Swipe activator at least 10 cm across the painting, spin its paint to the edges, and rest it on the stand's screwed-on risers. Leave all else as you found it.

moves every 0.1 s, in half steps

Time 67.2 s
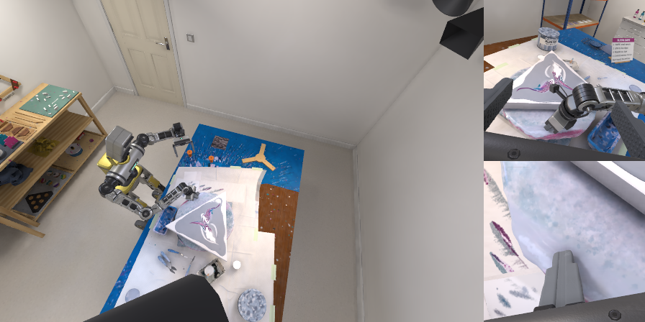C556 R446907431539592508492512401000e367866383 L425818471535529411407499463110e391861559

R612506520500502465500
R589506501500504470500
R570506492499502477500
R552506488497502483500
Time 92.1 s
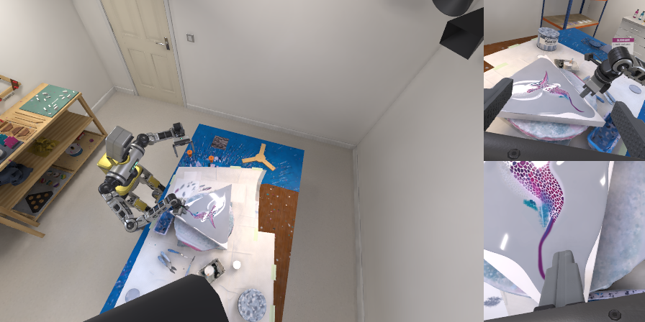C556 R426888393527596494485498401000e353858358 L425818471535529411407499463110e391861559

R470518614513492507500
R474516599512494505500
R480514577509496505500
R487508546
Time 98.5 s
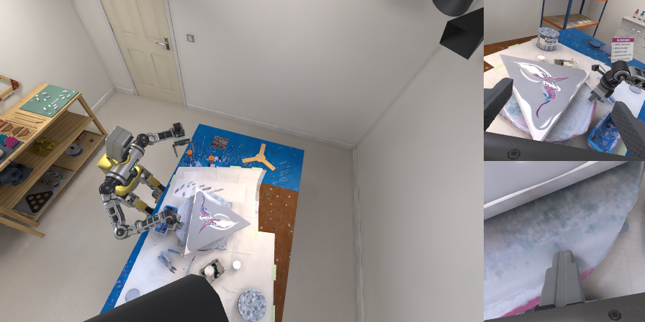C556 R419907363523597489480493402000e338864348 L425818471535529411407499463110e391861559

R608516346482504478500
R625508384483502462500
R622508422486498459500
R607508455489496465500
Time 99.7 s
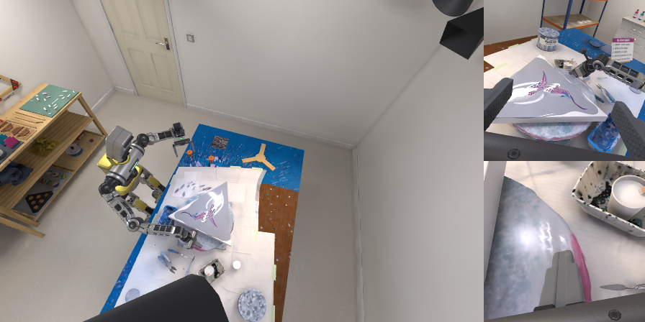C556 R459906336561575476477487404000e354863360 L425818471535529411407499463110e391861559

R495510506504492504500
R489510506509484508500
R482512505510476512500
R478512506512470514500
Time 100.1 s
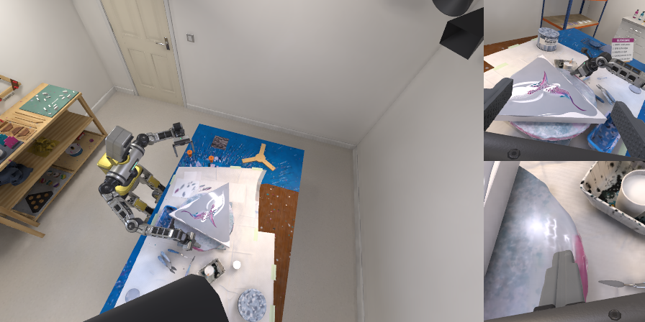C556 R456906336560579488491492401000e353863359 L425818471535529411407499463110e391861559

R472512507512468514500
R465510508512470514500
R445510515510480512500
R427510525506490511500
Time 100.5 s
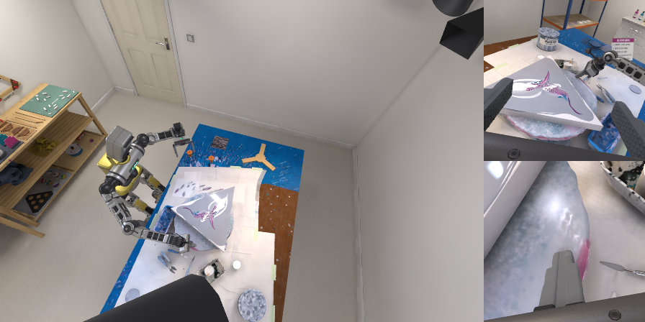C556 R446906338554584505509500400000e348862355 L425818471535529411407499463110e391861559

R419510537500496511500
R421510544500502511500
R425510554500504511500
R431510559499506510500
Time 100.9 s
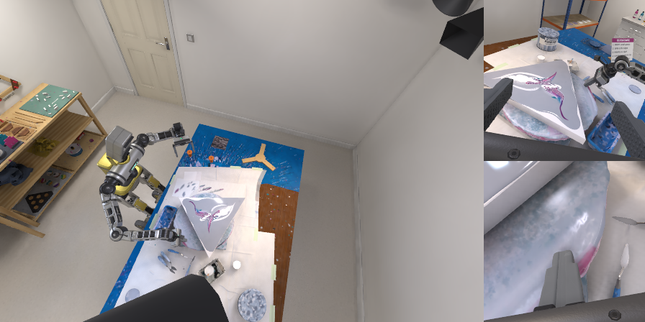C556 R429907348549587504508500400000e332865345 L425818471535529411407499463110e391861559

R437510567500508508500
R444510571502508507500
R450510577503510506500
R458508581502510504500
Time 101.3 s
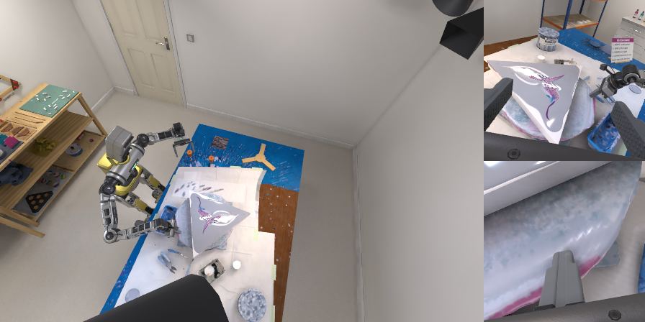C556 R417907362546589500501500400000e323865342 L425818471535529411407499463110e391861559

R465508585500510503500
R473508587501512501500
R481508591503512503500
R489508591503512503500
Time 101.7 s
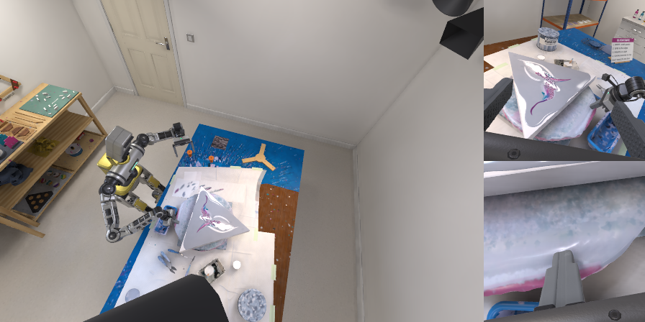C556 R412907380546589496492500400000e325867343 L425818471535529411407499463110e391861559

R496508578501512501500
R499508559501508501500
R500508535501504501500
hold
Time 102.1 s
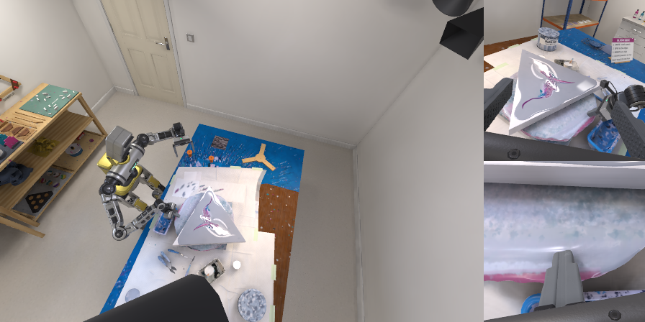C556 R412907390546589494487500401000e332871348 L425818471535529411407499463110e391861559

hold
hold
R499482504 L512522487504500501500
R500450503500500503510 L527548474511500502500
R504416501500500500506 L540568460517502505500
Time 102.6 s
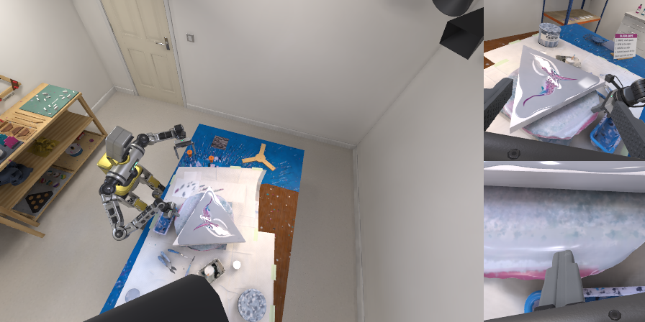C556 R411902390545589494487500401009e333869348 L428823468535533412407500463110e392862557

R504406496501498499510 L545580455521502506500
R510426469501486499500 L548586452523502508500
R516458439501472499519 L548586452523502508500
R520482426500466497500 L548586452523502508500
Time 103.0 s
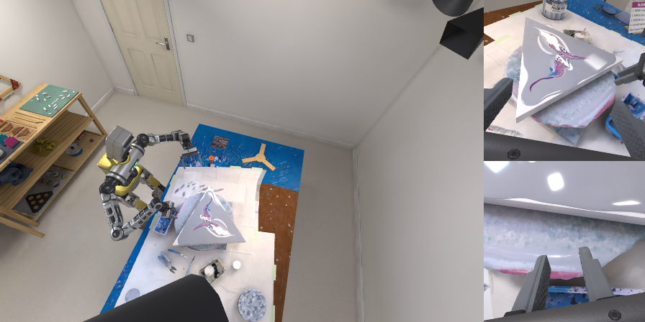C556 R414886383546589500497501400038e333862345 L439841458531549419406501465110e396864548

R521496424501464496521 L546584453523502508500
R521502424501464496500 L548584454522502509500
R521502421501464496519 L549586453522502509500
R521502421500464497500 L549586453521502506500
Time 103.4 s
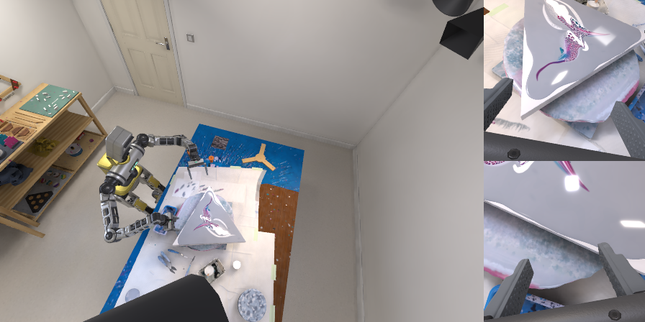C556 R418886366547587513524502403078e326860341 L449860447525564428406500467110e401865537

R521502421498464496521 L548584454521502506500
R520502423500462494500 L548582454521502506500
R519502424501464496510 L545582455521502506500
R516500439500470497500 L538568462519500506500
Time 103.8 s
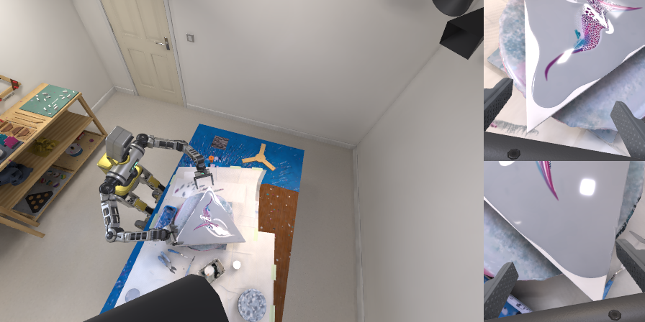C556 R423886349544586527550502413110e329859342 L460879437520577439405500469110e404863521

R511502456499478499500 L529548475513500504500
R505500474499488499500 L515524487507500501500
hold
hold
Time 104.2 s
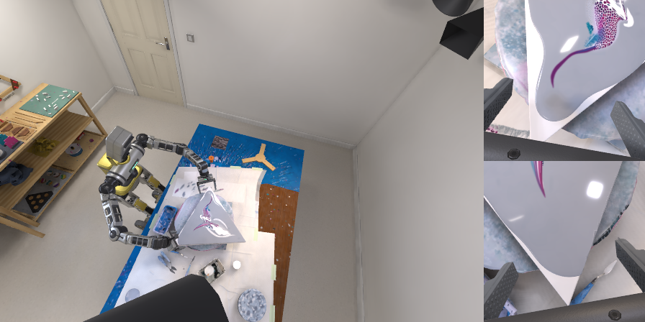C556 R424886343542585531559501419110e334857344 L463886433518581444405500470110e405861513

hold
R499528504 L502528504
R497556509497502500500 L502554507499502501500
R498572511 L502572507
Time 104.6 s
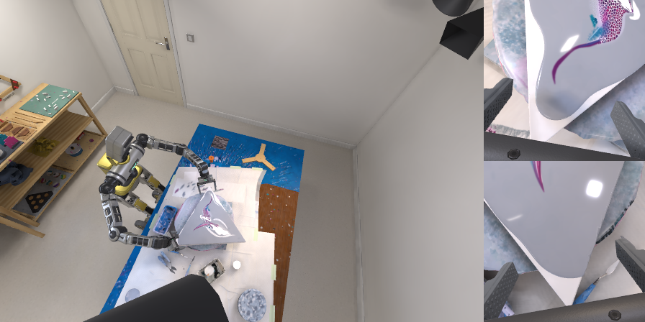C556 R424892344542586530558500419110e332860344 L464891434518581444405500470110e404864514

R498570511500502500500 L500572506
R503556508500502500500 L500558497
R509536508 L500536489
R513518509 L499516483
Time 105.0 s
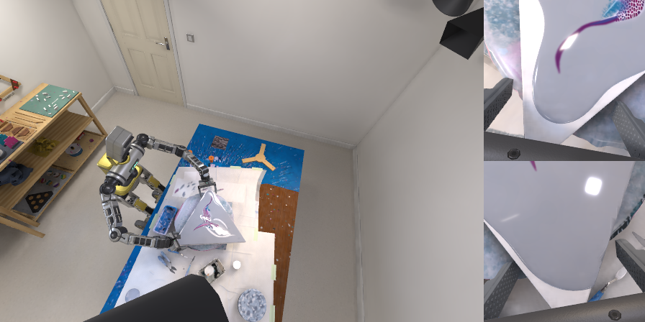C556 R425904346542586529557500418110e331865345 L464904434517581444405500470110e402869514

R512506511 L500506486
R503500517500502500500 L503500500499502499500
R494498524500504500500 L503498514499504499500
R484500535500506500500 L502498524500506500500
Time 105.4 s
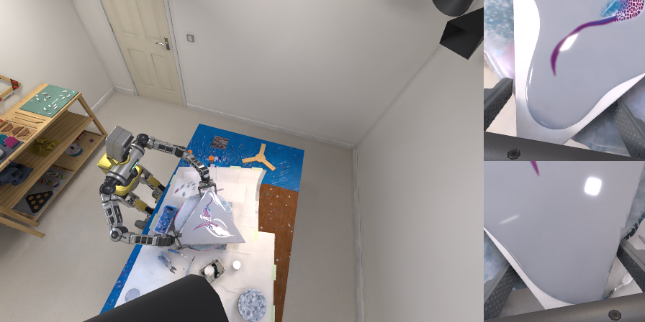C556 R425905349543586528556500417110e331865345 L464904433517580443404500472110e402869513

R483500544500506500500 L504500531500508500500
R482500549500508500500 L504500534500508500500
R482500549500508500500 L501500534500508500500
R480500547501506499500 L503500532500508500500
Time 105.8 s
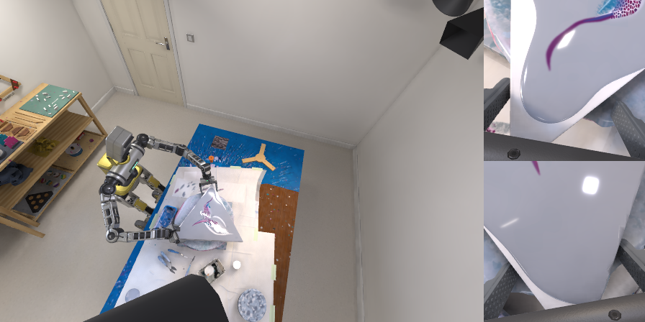C556 R421905359544586525550499414110e325866343 L465904441514580442403500477110e402869518

R480500547503506500500 L503500532500508500500
R483500547501506501500 L503500532501508501500
R483500547500506500500 L504500534501508501500
R483500547500506500500 L505502532500508500500
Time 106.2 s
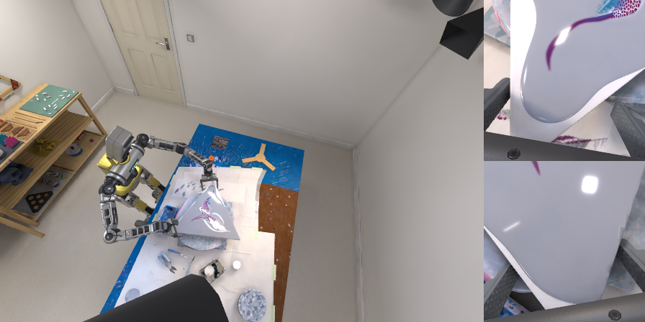C556 R417905369546586522545499411110e322867342 L466904448510581442401500483110e402869522

R485500546500506500500 L504502531500508500500e497504509
R487500540501504501500 L502502527499508501500
R490500529503502500500 L501500520
R495500517 L500502511500502500500
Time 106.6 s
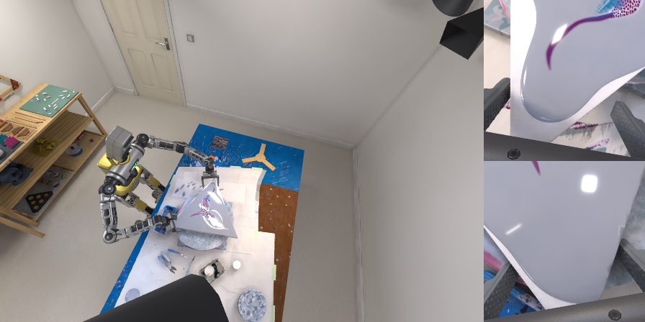C556 R414905377547586521541500409110e321867342 L466904454507580441401500488110e402869524

R499500504500500500500 L499500504
R493492499 L498490511
R484484493 L497478521
R477472487 L497460530
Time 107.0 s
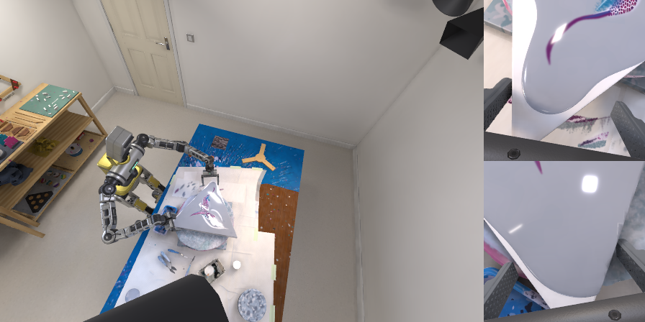C556 R412903377547586521541499409110e319866341 L466902456507580441401500489110e402869526

R474462487 L497444530
R481442491 L498420523
R491424495500500500488 L493404513497500500500
R509424487499506501500 L481400509491496497500
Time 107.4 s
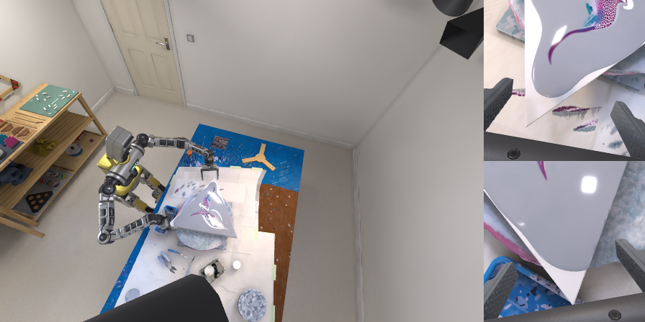C556 R408891375547586521541499409102e317861339 L465886461507580440401500489110e403863531

R529436478497514500480 L464404510484494496500
R551468468494522500500 L454408512479492497500
R565496460493528499482 L445410512476490497500
R572508458493530499500 L442412512474490495500
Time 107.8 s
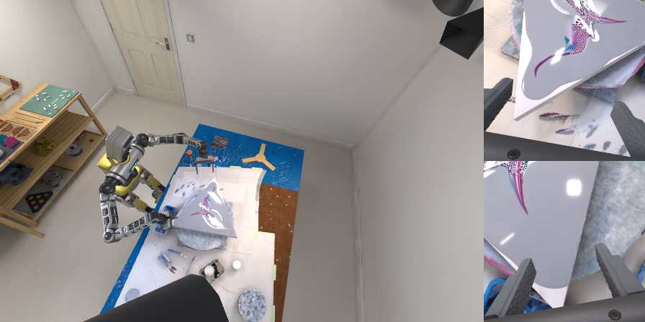C556 R418883369550586510526496404064e327860341 L455865464514570430402501482110e400862543

R573510456493530499482 L442412512474490492500e476510546
R573510456493528499500 L444410513474490492500
R572510455493530499482 L444410513473490494500
R571510456491530497500 L443412515474490495500
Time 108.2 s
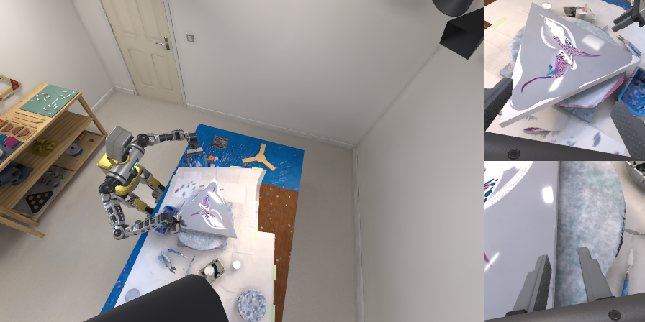C556 R434885359550586495504492400028e339860348 L443845467524554419404502473110e394863553

R571510456491530497482 L443412515474490495500
R572510455491530497500 L444410513473490494500
R569510458493528499491 L444412513473490494500
R557508465493524499500 L454428512480492495500
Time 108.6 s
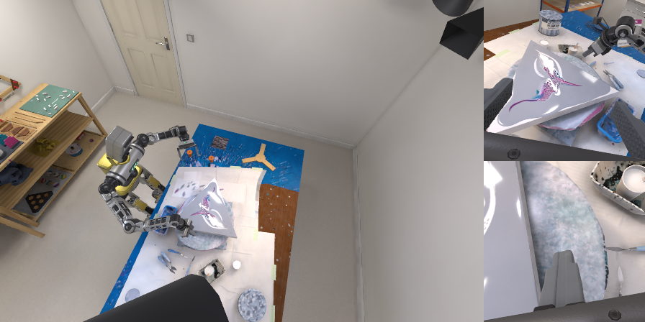C556 R449887350548586480483487402000e353857357 L430825470533536413406501465110e390861560

R543506474494518497500 L466446510484494496500
R523504484496510499500 L482470505
hold
R501502499
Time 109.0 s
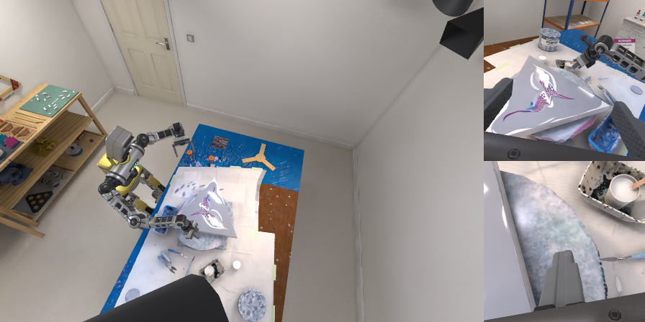C556 R455887346546585473474484405000e359854363 L425818471536529411407500462110e390859562

hold
hold
hold
R497536506503500500500
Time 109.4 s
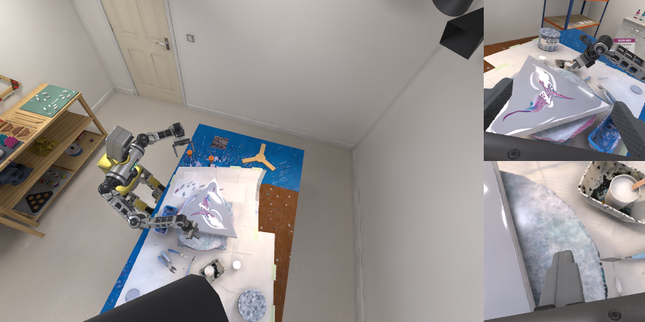C556 R455888346546585473474484405000e359854363 L425818471536529411407500462110e390859562

R498572511
R498580511501498501500
R499566513501498501500
R499550507
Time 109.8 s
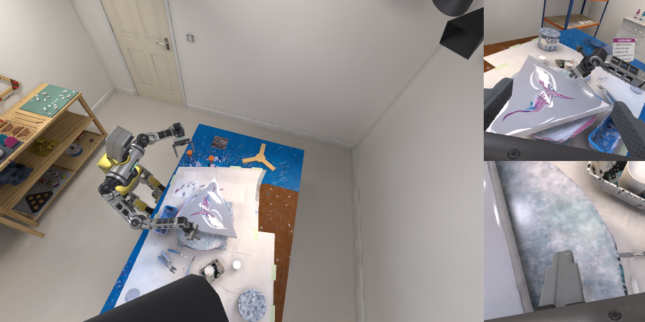C556 R455903349546585475475485404000e358861364 L425818471536529411407500462110e390859562

R499534501
R499516499
R490510502502500504500
R452512516506502517500
